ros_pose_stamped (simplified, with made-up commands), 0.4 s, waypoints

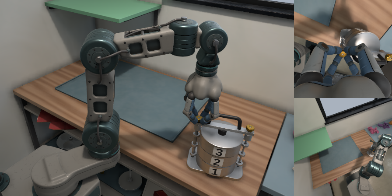R 393 -321 188, 1 -1 -100, -37 -93 1, 16, tips 0 -18 154, 17 0 157, 0 17 155, -18 0 156. Base. Camera -223 -524 667, 70 46 -55, 56 -83 2
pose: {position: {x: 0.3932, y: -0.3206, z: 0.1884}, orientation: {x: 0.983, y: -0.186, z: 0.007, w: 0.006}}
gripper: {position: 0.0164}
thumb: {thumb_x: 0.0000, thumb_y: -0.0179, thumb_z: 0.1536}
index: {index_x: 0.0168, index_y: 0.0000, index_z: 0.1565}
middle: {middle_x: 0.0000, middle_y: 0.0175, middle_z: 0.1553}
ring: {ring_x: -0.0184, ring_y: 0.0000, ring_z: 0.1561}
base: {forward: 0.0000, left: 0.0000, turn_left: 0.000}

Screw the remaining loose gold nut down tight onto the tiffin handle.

pose: {position: {x: 0.3924, y: -0.3215, z: 0.1783}, orientation: {x: 0.943, y: -0.332, z: -0.001, w: -0.001}}
gripper: {position: 0.0023}
thumb: {thumb_x: 0.0000, thumb_y: 0.0033, thumb_z: 0.1414}
index: {index_x: -0.0234, index_y: 0.0000, index_z: 0.1251}
middle: {middle_x: 0.0000, middle_y: -0.0194, middle_z: 0.1273}
ring: {ring_x: 0.0211, ring_y: 0.0000, ring_z: 0.1264}
base: {forward: 0.0000, left: 0.0000, turn_left: -0.001}
